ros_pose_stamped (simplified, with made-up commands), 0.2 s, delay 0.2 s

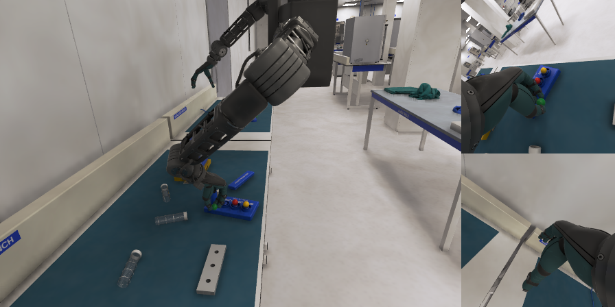R 505 -427 327, 0 0 -100, 100 0 0, 96, tips 15 -12 123, 21 106 124, 4 106 125, -13 107 122. L 289 391 68, 11 -9 -99, 66 75 0, 13, tips 15 -31 125, 24 -60 125, 6 -57 126, -10 -42 57. Base. Camera 98 1121 555, 16 -91 -38, -99 -15 -5
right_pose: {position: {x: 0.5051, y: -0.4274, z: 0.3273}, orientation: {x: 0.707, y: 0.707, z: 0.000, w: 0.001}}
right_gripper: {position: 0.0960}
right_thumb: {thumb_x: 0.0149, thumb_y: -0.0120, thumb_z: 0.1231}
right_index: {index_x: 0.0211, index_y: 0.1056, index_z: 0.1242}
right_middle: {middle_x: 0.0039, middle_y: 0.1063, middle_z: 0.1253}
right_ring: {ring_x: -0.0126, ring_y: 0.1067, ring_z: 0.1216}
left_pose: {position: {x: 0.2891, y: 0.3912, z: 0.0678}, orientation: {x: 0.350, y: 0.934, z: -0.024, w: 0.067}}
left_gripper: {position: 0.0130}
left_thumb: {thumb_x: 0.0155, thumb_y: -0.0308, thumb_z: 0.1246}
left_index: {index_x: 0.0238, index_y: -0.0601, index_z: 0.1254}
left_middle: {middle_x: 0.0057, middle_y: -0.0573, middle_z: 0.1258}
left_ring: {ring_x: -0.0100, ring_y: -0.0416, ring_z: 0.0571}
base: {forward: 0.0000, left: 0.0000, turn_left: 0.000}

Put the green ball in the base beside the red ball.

right_pose: {position: {x: 0.5050, y: -0.4273, z: 0.3273}, orientation: {x: 0.707, y: 0.707, z: 0.000, w: 0.001}}
left_pose: {position: {x: 0.2719, y: 0.3312, z: 0.0795}, orientation: {x: 0.385, y: 0.916, z: -0.044, w: 0.100}}
left_gripper: {position: 0.0005}
left_thumb: {thumb_x: 0.0165, thumb_y: -0.0465, thumb_z: 0.1196}
left_index: {index_x: 0.0226, index_y: -0.0534, index_z: 0.1233}
left_middle: {middle_x: 0.0055, middle_y: -0.0499, middle_z: 0.1226}
left_ring: {ring_x: -0.0100, ring_y: -0.0429, ring_z: 0.0556}
base: {forward: 0.0000, left: -0.0002, turn_left: 0.000}
